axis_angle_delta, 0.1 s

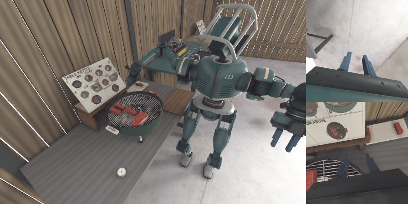R 151 -655 278, -6 -53 -84, -100 -2 8, 48. L 391 304 380, 31 0 -95, 1 100 1, 34. Base. Camera 887 82 856, -65 -45 -61, -52 85 -7

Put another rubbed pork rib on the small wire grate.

right position: -4.7 -3.1 -0.2; rotation: 0.45 0.77 0.45 1.1
left position: 0.0 0.0 0.0
base: 0.0 0.0 0.0
